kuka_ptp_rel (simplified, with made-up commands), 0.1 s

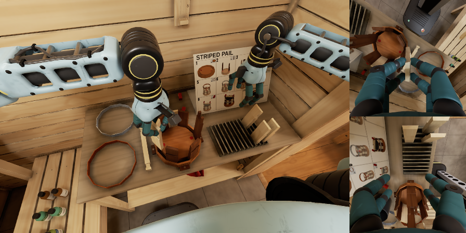R joints 97 78 -91 112 -87 94 34, 425 -351 1071, 0 0 -100, -100 0 0, 70, tips 18 -43 131, 19 43 131, -19 43 131, -19 -43 131. L joints 101 15 -89 107 102 -91 32, 355 -24 1099, -1 1 -100, -49 87 1, 5, tips 19 11 130, 19 -10 130, -19 -10 130, -19 10 130. Torso joints 771. Base. Head -15 54. Camera 124 -21 1461, 56 -15 -81, -26 -96 0

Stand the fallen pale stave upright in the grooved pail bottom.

R: GRIP(70.0)
L: PTP_REL {A1 -1.17, A2 -1.35, A3 -1.28, A4 -1.51, A5 -0.95, A6 0.46, A7 -0.28}
L: GRIP(0.0)
